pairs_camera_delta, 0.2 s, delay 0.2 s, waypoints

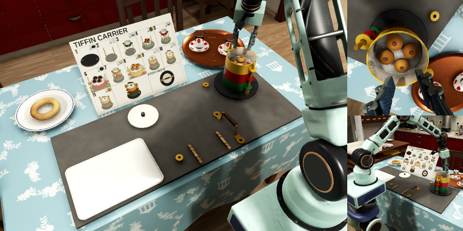R 270 -282 1043, 9 46 89, -96 -20 20, 41. Base. Camera 829, -2 -65 -76

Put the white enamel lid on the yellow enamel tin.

position x=-73 y=+25 z=-34 rotation rx=-3.2 ry=-5.0 rz=-6.6 grip=-5 | base forward=+0 left=+0 turn_left=+0.0
